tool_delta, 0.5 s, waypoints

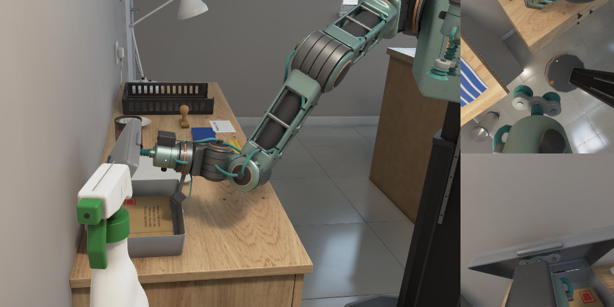R -198 352 858, -97 -17 -16, -16 -1 99, 40. L 340 145 718, -12 99 10, 64 0 77, 40. Camera 535, 2 38 93, 100 -4 0

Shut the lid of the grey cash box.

R491503467499457500500 L501500500500500500500
